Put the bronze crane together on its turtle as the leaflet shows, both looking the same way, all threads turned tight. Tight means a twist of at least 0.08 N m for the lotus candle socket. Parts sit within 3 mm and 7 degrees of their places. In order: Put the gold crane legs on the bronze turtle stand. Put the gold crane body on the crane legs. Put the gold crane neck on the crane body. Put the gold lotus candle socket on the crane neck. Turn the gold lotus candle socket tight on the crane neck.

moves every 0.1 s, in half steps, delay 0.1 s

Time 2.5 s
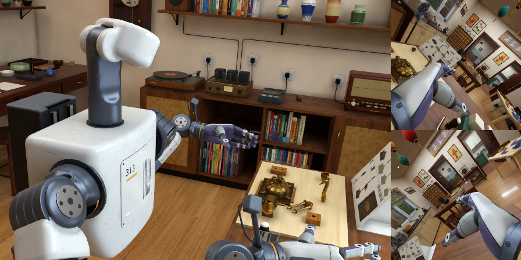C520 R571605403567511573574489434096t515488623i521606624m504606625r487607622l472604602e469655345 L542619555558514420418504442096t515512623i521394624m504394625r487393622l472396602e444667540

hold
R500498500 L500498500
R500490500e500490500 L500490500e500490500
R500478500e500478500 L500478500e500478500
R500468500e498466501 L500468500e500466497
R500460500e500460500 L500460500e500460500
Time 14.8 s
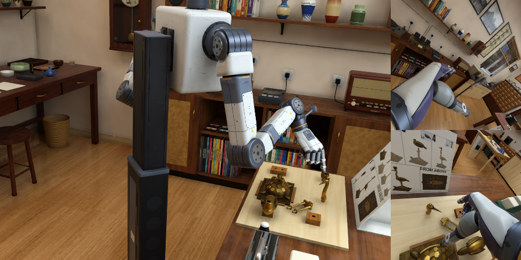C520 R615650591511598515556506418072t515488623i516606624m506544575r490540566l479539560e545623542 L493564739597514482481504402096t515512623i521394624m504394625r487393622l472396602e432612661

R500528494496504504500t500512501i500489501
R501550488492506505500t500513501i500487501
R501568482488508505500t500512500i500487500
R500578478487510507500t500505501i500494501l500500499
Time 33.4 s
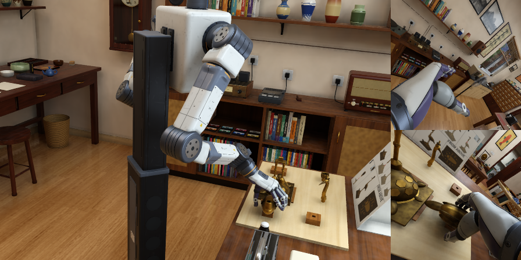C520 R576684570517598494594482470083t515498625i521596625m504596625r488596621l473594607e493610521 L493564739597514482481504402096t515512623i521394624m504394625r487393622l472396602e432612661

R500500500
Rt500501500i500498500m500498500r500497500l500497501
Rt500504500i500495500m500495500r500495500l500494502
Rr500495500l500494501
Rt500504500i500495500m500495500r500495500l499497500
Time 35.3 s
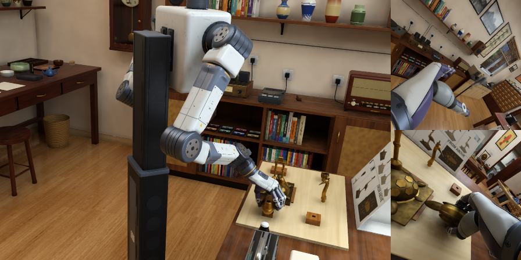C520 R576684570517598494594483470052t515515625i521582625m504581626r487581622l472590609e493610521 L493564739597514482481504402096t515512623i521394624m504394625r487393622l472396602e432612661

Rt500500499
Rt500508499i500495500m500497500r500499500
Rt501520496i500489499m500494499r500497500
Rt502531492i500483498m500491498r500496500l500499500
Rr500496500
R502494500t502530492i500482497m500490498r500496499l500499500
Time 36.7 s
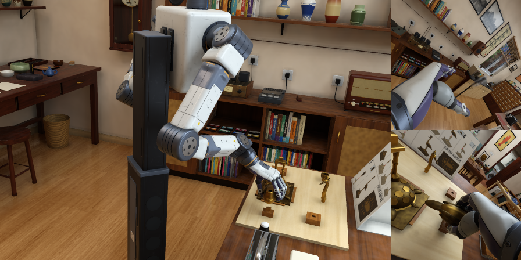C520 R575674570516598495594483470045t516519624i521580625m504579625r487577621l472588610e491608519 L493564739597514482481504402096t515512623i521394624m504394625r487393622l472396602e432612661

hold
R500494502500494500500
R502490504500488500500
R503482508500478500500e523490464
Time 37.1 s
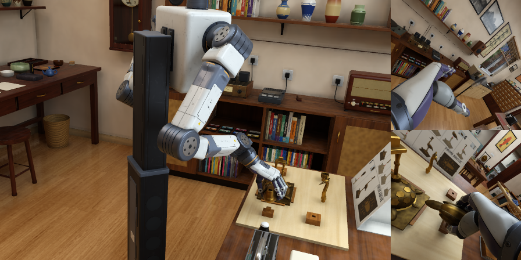C520 R576673570517598495595483473045t516519624i521580625m504579625r487577621l472588610e491607518 L493564739597514482481504402096t515512623i521394624m504394625r487393622l472396602e432612661

R503476514500470500500e532486452
R505474516500464500500
R507472517500462500500
R507472517500460500500
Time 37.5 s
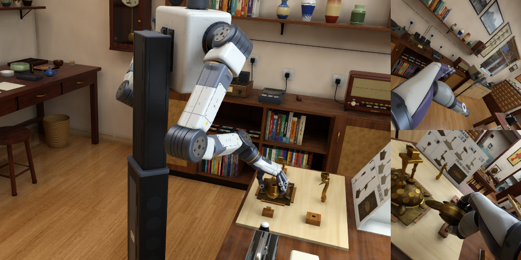C520 R577669573517598498598483494045t516519624i521580625m504579625r487577621l472588610e497605510 L493564739597514482481504402096t515512623i521394624m504394625r487393622l472396602e432613661

R505472516500460500500
R505474516500462502500
R507474517500462502500
R509474517502460500500e574466451
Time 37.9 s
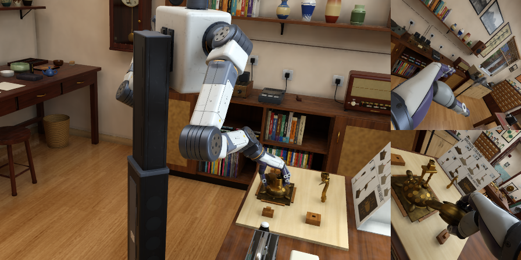C520 R578664577516599503596483522045t516519624i521580625m504579625r487577621l472588610e507600499 L493564739597514482481504402096t515512623i521394624m504394625r487393622l472396602e432612661

R507476517502460500500e578464454
R505476514500462500500t500530491r501497500e577464462
R507476517500462500500
R507476517500460500500
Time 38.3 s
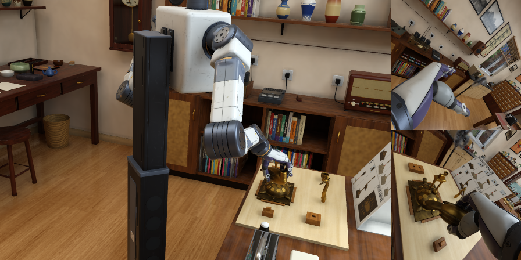C520 R579659580515599507586483548045t515519624i521580625m504579625r487577621l472588610e522593490 L493564739597514482481504402096t515512623i521394624m504394625r487393622l472396602e432613661

R507478517500460502500
R507478517500462502500
R507480517502462500500
R507480517502460500500
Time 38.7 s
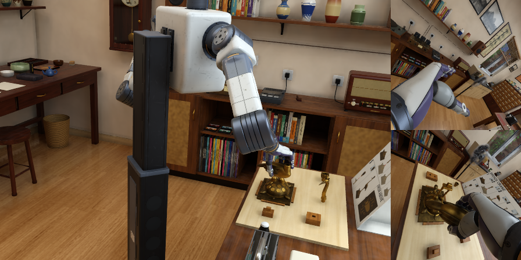C520 R581655584512599511569484571045t515519624i521580625m504579625r488578621l472588610e539585485 L493564739597514482481504402096t515512623i521394624m504394625r487393622l472396602e432613661

R507482517500460502500
R509482517500462502500
R509482517500462500500
R507482517500460500500
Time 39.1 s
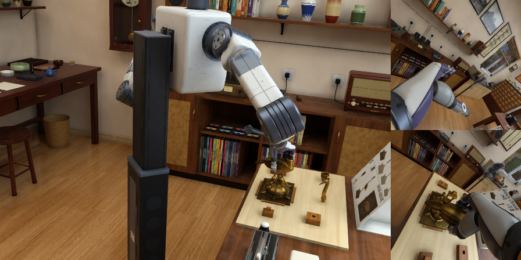C520 R582652587507599514546484587045t514519624i521580625m504579625r488578621l472588610e555576484 L493564739597514482481504402096t515512623i521394624m504394625r487393622l472396602e432613661

R507482517500460502500
R507484517502462502500
R507486519502462502500
R507486517500462500500
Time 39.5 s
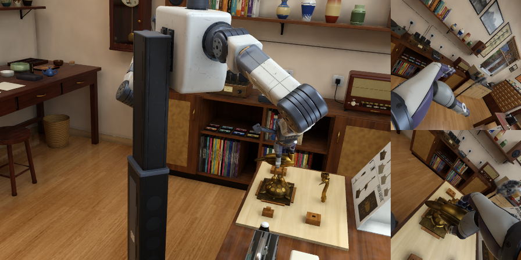C520 R583649591502599516520484597045t514519624i521580625m504579625r488578621l472588610e568568487 L493564739597514482481504402096t515512623i521394624m504394625r487393622l472396602e432613661

R509486517500462500500t502530491
R509488517500462502500
R509488519502462502500
R506488521502460500500
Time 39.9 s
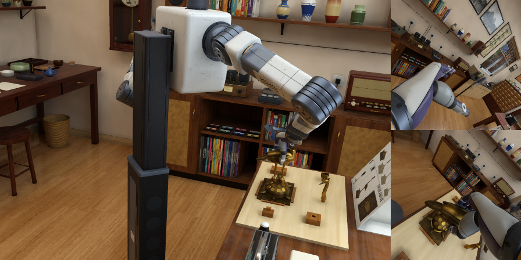C520 R585647594498599515493484599045t515519624i521580625m504579625r488578621l472588610e578564492 L493564739597514482481504402096t515512623i521394624m504394625r487393622l472396602e432613661

R504488520502460500500
R507488519502460502500
R507490519500460502500
R507490519500460500500e529516538
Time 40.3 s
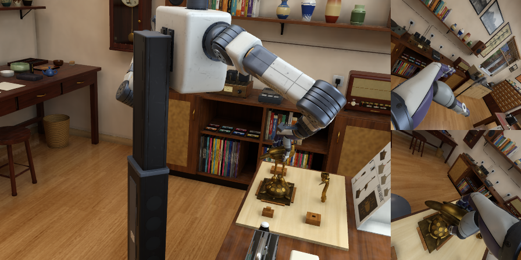C520 R586645598492599515465483592045t515519624i521580625m504579625r488578621l472588610e583567497 L493564739597514482481504402096t515512623i521394624m504394625r487393622l472396602e432613661

R507492519500462500500
R509494519500462502500
R507494519500462502500
R507494519500462500500
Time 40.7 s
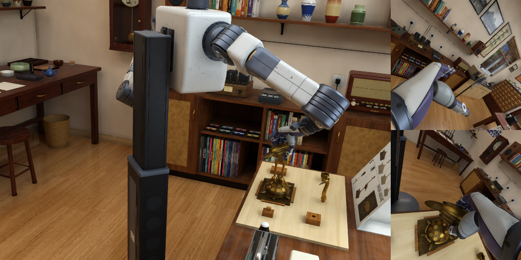C520 R588644602488598512441483579045t515519624i521579625m504579625r488578621l472588610e588571505 L493564739597514482481504402096t515512623i521394624m504394625r487393622l472396602e432612661

R507494519500462500500
R507496519500460502500
R507496519500460502500t503530491
R507498519500462500500
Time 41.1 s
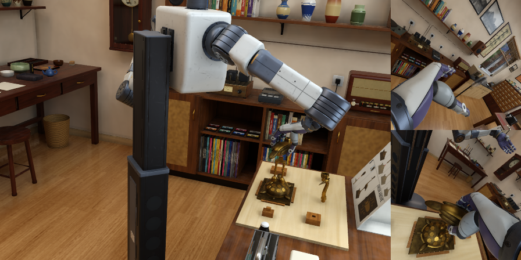C520 R589644606484598509421482559045t515519624i521579625m504579625r488578621l472588610e594575516 L493564739597514482481504402096t515512623i521394624m504394625r487393622l472396602e432612661

R507498519500462500500e526506558
R505500516500464500500e522504556
R505504516500468500500e518506552
R503512512500478500500e509510539
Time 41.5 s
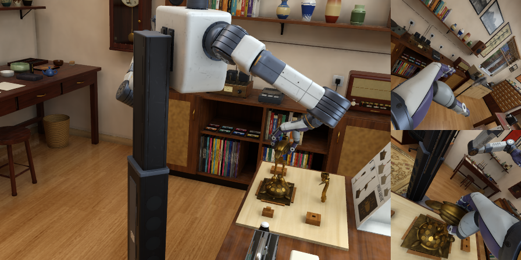C520 R590644609482598504408481535045t516519624i521580625m504579625r488577621l472588610e599577527 L493564739597514482481504402096t515512623i521394624m504394625r487393622l472396602e432612661

R502520506500488500500e504510526
R500518500
R500514498500498500500
R500506500
